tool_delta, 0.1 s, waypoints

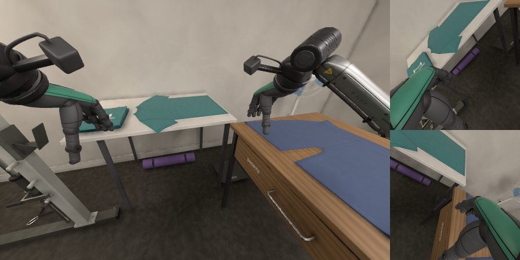R 199 197 387, 0 100 0, 0 0 100, 96, tips 15 -12 123, 21 106 124, 4 106 125, -13 107 122, -28 104 102. L -226 175 252, 0 100 0, 0 0 -100, 96, tips 15 12 123, 21 -106 124, 4 -106 125, -13 -107 122, -28 -104 102. Base. Head 0 17. Camera 1226, 0 51 86, 100 0 0

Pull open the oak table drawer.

R500499500500500500500 L500501500500500500500 B515504496 E495500
